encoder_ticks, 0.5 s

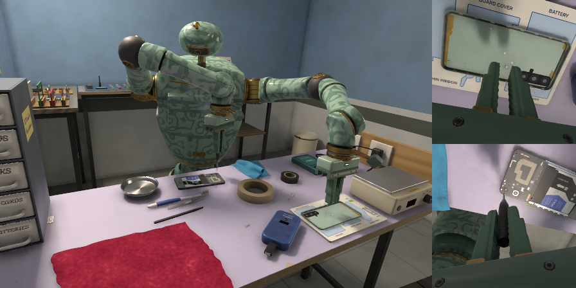R joints 139 0 -109 99 -86 83 -165, 452 56 101, 1 -1 -100, 76 -65 1, 11. L joints 126 37 -124 62 -94 86 17, 691 351 53, 8 1 -100, 39 -92 2, 12. Torso joints 139. Base. Camera 1282 -34 419, -94 9 -34, 8 100 5
3628,2052,808,3173,1067,2988,174,11,3486,2469,641,2749,981,3028,2237,12,139,0,0,2048

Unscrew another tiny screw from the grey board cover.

3622,2049,804,3175,1062,2981,181,0,3486,2470,641,2750,981,3028,2237,12,139,0,0,2048
